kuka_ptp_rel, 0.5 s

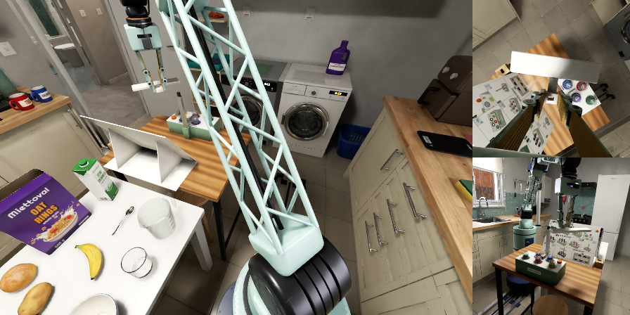R joints 12 40 66 0 74 4, 927 -192 302, 1 0 -100, -29 -96 0, 33. Torso joints 85. Base. Camera 39 153 659, 52 -51 -69, -70 -71 0

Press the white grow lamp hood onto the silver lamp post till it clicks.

PTP_REL {A1 3.74, A2 -5.24, A3 6.69, A4 -0.21, A5 -1.47, A6 34.67}
GRIP(23.0)
